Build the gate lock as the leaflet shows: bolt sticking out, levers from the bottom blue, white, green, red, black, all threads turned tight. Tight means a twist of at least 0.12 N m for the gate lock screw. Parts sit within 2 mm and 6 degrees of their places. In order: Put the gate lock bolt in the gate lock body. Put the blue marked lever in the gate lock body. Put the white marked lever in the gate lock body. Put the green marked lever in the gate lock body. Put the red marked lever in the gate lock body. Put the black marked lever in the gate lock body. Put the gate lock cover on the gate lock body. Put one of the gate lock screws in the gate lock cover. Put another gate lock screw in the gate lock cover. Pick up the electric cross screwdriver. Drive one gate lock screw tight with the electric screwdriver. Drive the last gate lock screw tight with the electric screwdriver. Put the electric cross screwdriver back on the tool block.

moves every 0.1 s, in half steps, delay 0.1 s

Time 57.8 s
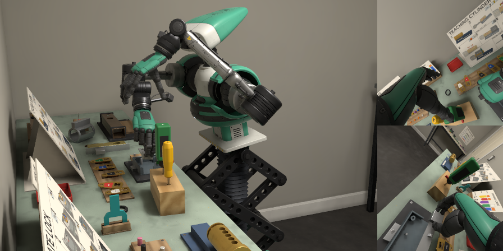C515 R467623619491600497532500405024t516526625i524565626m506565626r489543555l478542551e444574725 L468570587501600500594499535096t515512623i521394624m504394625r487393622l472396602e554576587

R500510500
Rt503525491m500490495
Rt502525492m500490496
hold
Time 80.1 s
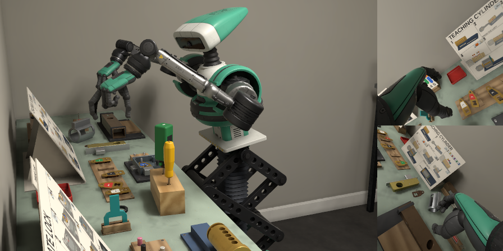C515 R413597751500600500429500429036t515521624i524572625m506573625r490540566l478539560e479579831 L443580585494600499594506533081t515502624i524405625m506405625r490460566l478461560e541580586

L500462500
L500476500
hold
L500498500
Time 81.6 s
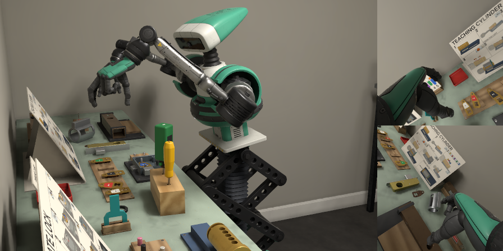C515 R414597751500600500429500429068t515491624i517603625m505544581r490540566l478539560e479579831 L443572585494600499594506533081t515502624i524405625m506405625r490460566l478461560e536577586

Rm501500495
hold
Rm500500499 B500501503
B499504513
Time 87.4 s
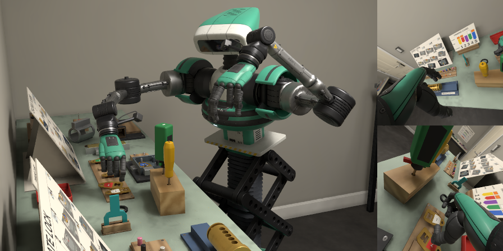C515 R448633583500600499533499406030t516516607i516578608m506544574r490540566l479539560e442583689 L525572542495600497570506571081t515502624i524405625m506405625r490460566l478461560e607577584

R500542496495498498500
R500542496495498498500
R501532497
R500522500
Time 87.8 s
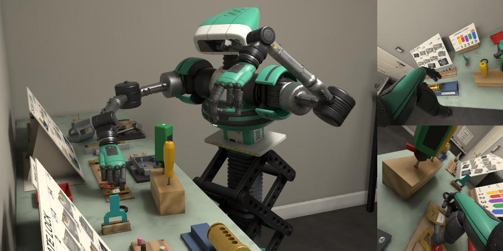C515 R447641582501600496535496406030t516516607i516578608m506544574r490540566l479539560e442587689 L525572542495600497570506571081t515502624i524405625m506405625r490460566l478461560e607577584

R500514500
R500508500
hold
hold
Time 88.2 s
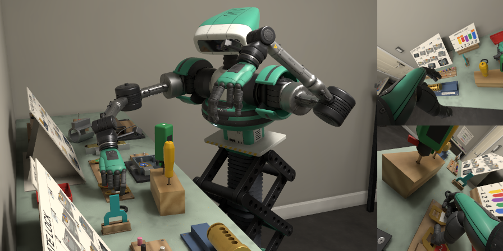C515 R448644582501600496535496406030t516516607i516578608m506544574r490540566l479539560e443589689 L525572542495600497570506571081t515502624i524405625m506405625r490460566l478461560e607577584

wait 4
R500498500
hold
hold
hold
Rt500505500i500496500
hold
Ri500495500
Rt501503500
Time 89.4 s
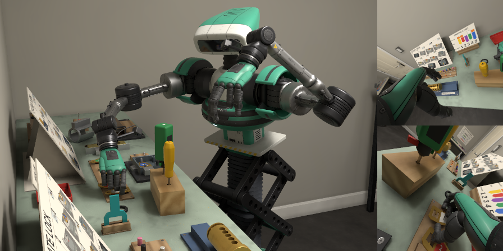C515 R448643582501600496535496406024t516520607i516575608m506544574r490540566l479539560e443589689 L525572542495600497570506571081t515502624i524405625m506405625r490460566l478461560e607577584

Rt500500499i500498499
Rt500502499i501496498m500500497r500500497l500500498
R501498502l501500497
R501496502t500503499m500500497r500500497
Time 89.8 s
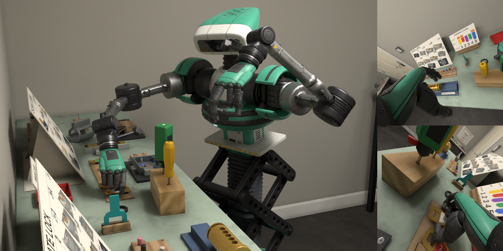C515 R448643582501600496535496406024t516520606i517573607m506544573r490540565l479539559e443589689 L525572542495600497570506571081t515502624i524405625m506405625r490460566l478461560e607577584

R500490500m500500497r500500497l501501497
R500486500t501504499i501496499m500500497r500500497
R500482500i500496499m500500497l500500498
R501480502m500500497r500500497l500500498
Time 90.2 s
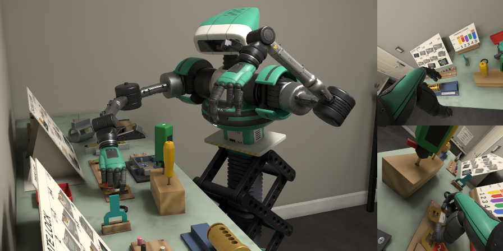C515 R448642582501600496535496406023t516521606i517573607m506544569r490540561l479540555e442589689 L525572542495600497570506571081t515502624i524405625m506405625r490460566l478461560e607577584

R500478500
R500478500m500500497r500501498l500501498
R500476500
R501474502
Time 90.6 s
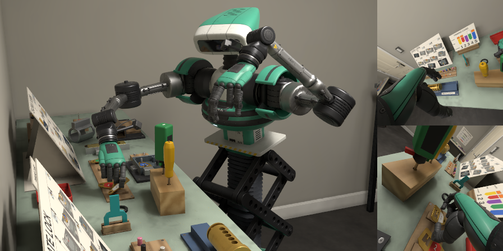C515 R447638582501600496535496406023t517521606i517573607m506544566r490541559l479540553e442587689 L525572542495600497570506571081t515502624i524405625m506405625r490460566l478461560e607577584

R501478502i501496499m500501499r500501499l500501499
hold
hold
hold
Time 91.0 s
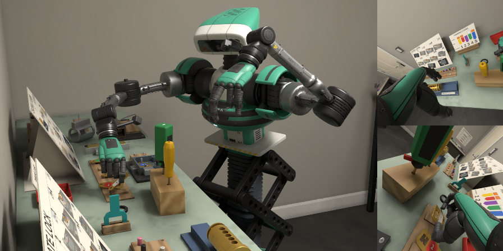C515 R448634582501600496535496406023t517521606i517573607m506545564r490542558l478541552e442586689 L525572542495600497570506571081t515502624i524405625m506405625r490460566l478461560e607577584

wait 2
R498490505
R496480514e490484515
R490468526
R484466541500502500500
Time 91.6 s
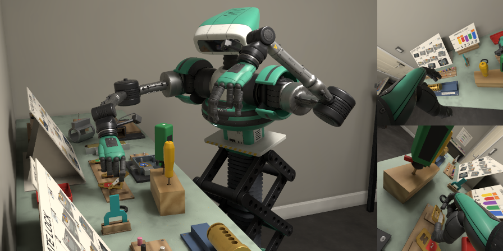C515 R447633583501600496535496406023t517521606i517573607m506545564r490542558l478541552e441585691 L525572542495600497570506571081t515502624i524405625m506405625r490460566l478461560e607577584

R479474560500504500500
R473488575500506500500
R469498584500506500500
R469500584501506497500e473494586
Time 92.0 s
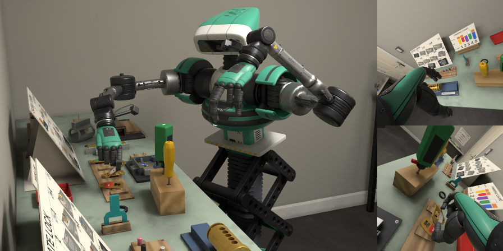C515 R443628594501600495532495405023t517521606i517573607m506545564r490542558l478541552e435582702 L525572542495600497570506571081t515502624i524405625m506405625r490460566l478461560e607577584

R469500584501506497500
R468500582502508499500
R469502584502508499500
R469502584502506499500
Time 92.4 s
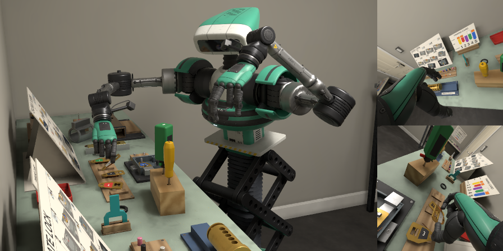C515 R437628610501600495528495404023t517521606i517573607m506545564r490542558l478541552e430581719 L525572542495600497570506571081t515502624i524405625m506405625r490460566l478461560e607577584

R470504581500504500500
R473508575500504500500
R476516564502504499500e505500562
R481522552
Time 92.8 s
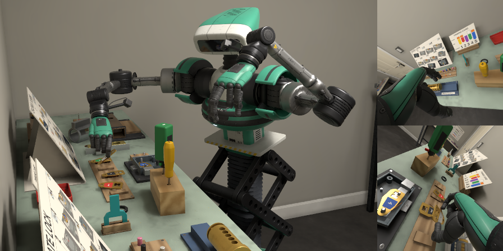C515 R431629626501600495524494403023t517521606i517573607m506545564r490542558l478541552e430583736 L525572542495600497570506571081t515502624i524405625m506405625r490460566l478461560e607577584

R487522535
R493516520
R496508509
hold
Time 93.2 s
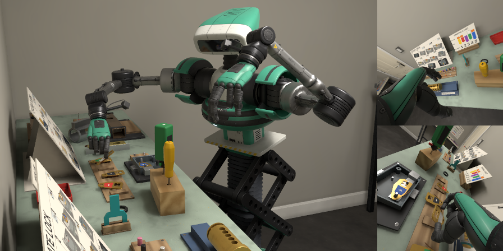C515 R428633634501600495523495403023t517521606i517573607m506545564r490542558l478541552e430583743 L525572542495600497570506571081t515502624i524405625m506405625r490460566l478461560e607577584

hold
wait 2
R501508502
R501516502
R502524503
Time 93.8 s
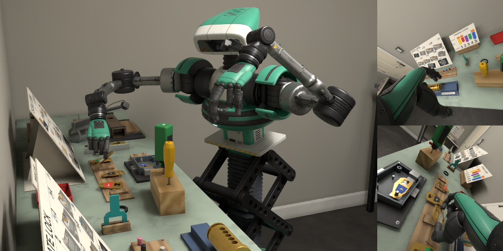C515 R428634635501600496523495403023t517521606i517573607m506545564r490542558l478541552e430583743 L525572542495600497570506571081t515502624i524405625m506405625r490460566l478461560e607577584

R501526502
R501524502
R500518500
R500514500
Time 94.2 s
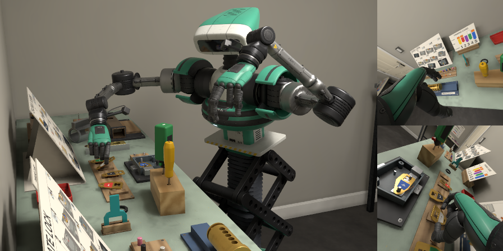C515 R428639635502600496523496403023t517521606i517573607m506545564r490542558l478541552e431585743 L525572542495600497570506571081t515502624i524405625m506405625r490460566l478461560e607577584

R501514502
R501514502
R500512500
hold
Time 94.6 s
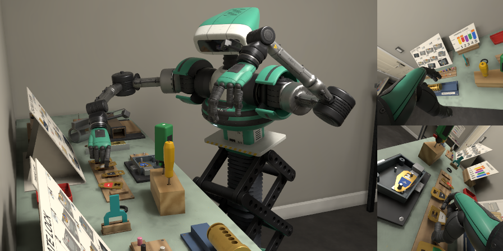C515 R428642635502600496523496403023t517521606i517573607m506545564r490542558l478541552e431586743 L525572542495600497570506571081t515502624i524405625m506405625r490460566l478461560e607577584

R500502500
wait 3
Rt500502500i500498500
Rt500500501i500499500
Rt500499500i500501500
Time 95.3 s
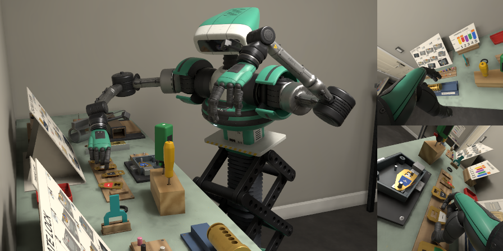C515 R428643635501600496523496403024t517521606i517573608m506545564r490542558l478541552e431586743 L525572542495600497570506571081t515502624i524405625m506405625r490460566l478461560e607577584

Rt500498500i500502500
Rt498497500i500503500
Rt498497500i499504500
Rt498496501i500503500
hold
Rt501498500
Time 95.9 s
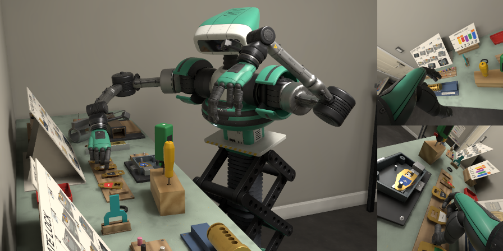C515 R428643635501600496523496403029t515517607i516577608m506545564r490542558l478541552e431586743 L525572542495600497570506571081t515502624i524405625m506405625r490460566l478461560e607577584

hold
R500494500
R500484500t501500500
R502466499m500499503r500500502l500499501
R503448496i499500500m500499506l500500503
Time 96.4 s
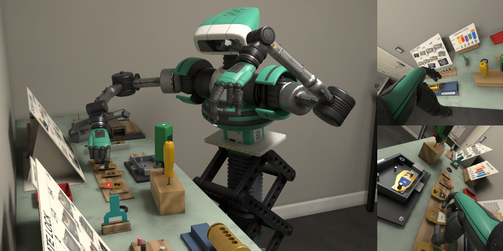C515 R428641635501600496523495403030t516516607i517577608m506545564r490542558l478541552e431586743 L525572542495600497570506571081t515502624i524405625m506405625r490460566l478461560e607577584

R505446481501502502500m500500506r500499506l500498505e497476486
R512460456504506503500m500500506l500499504
R520478429507512501500m500500504r500499505l500500503
R527490409509516500500m500500503l500500502
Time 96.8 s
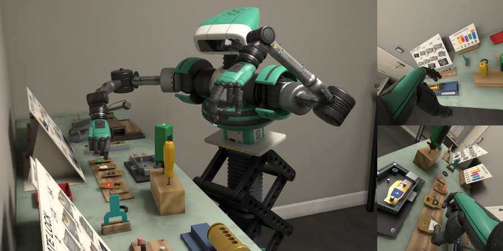C515 R430632629500600497520497402030t516516607i516577608m506544572r490541563l478540557e430582739 L525572542495600496570506571081t515502624i524405625m506405625r490460566l478461560e607577584

R528494399509518500500
R531496396510518501500m500500501r500500501l501499502
R530496398510518501500e519482384
R527496402509516500500e528482390
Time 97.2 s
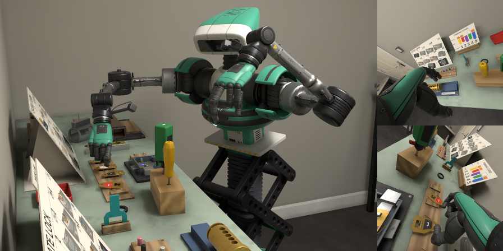C515 R435631610501600505508504400030t516516607i516577608m506544574r490540566l478539559e430581719 L525572542495600496570506571081t515502624i524405625m506405625r490460566l478461560e607577584

R523504418507514501500
R517520440504510500500
R510530465503506501500
R504530486
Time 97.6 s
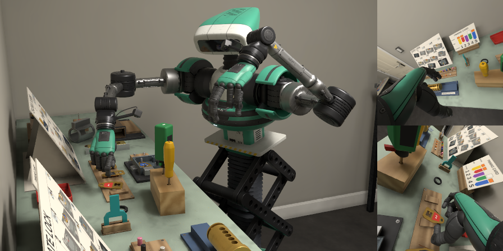C515 R439633595502599510500510400030t516516607i516577608m506544574r490540566l479539559e436579700 L525572542495600497570506571081t515502624i524405625m506405625r490460566l478461560e607577584

R501518497
hold
hold
hold
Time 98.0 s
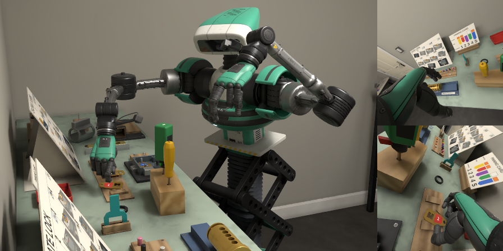C515 R440637594501600510499510400030t516516607i516577608m506544574r490540566l479539559e437580698 L525572542495600497570506571081t515502624i524405625m506405625r490460566l478461560e607577584

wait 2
R500510500
R498520501
R497530499
R497530499
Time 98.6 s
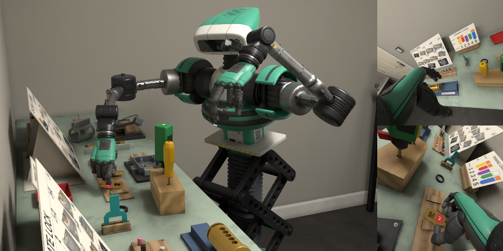C515 R439639594501599510500510400030t516516607i516577608m506544574r490540566l479539559e437581698 L525572542495600497570506571081t515502624i524405625m506405625r490460566l478461560e607577584

R499526498
R500518500
hold
Rt499500500
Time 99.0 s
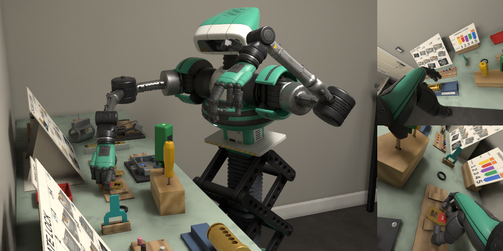C515 R439644594501600510499510400030t516516607i516577608m506544574r490540566l479539559e437584697 L525572542495600497570506571081t515502624i524405625m506405625r490460566l478461560e607577584

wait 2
Rt501505500i501495500
R500504500
Ri501495500
Rt500504500i500495500
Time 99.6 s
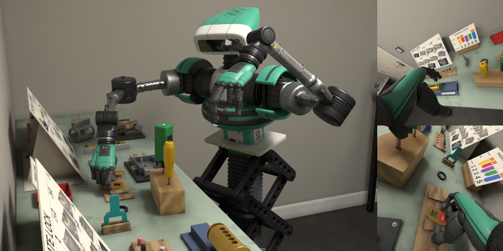C515 R439644594501600510499510400026t516518607i517574608m506544574r490540566l479539559e437584697 L525572542495600497570506571081t515502624i524405625m506405625r490460566l478461560e607577584

Rt500504500i500495500
Ri500495500
Rt500501500i500499500
Ri500498499
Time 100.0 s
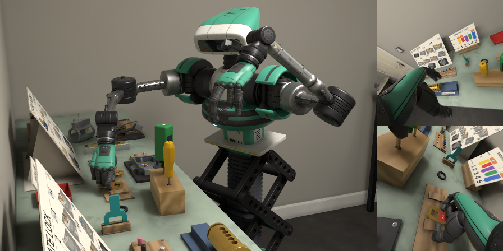C515 R439644594501600510499510400021t516521606i517569608m506544574r490540566l479539559e437584697 L525572542495600497570506571081t515502624i524405625m506405625r490460566l478461560e607577584

Rt500502499i501496498m500500497r500500497l500500497
hold
Rt500503499i501495498m500500497
Rt500503500m500500497r500500497l501501498
Rm500500497l501501498
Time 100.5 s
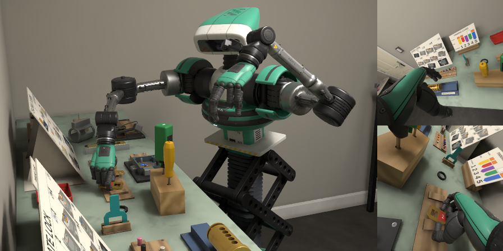C515 R439644594501600510499510400020t517522606i517569608m506544571r491540563l479539557e437584697 L525572542495600497570506571081t515502624i524405625m506405625r490460566l478461560e607577584

Rm500500497r500500497l500501498
hold
Rm500500497r499501497l500500498
hold
hold
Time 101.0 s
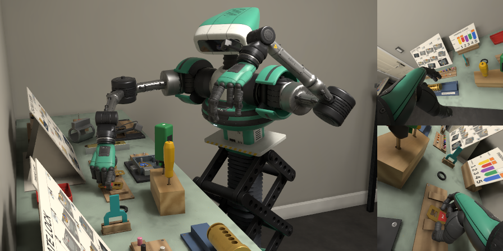C515 R439644594501600510499510400019t517523606i517569608m506544567r490541560l479540554e437584697 L525572542495600496570506571081t515502624i524405625m506405625r490460566l478461560e607577584

R501500502496500500500m500501498r500501499l500501499
R501498502489500501500
R501496502484500500500
R500494500484500500500e489498525
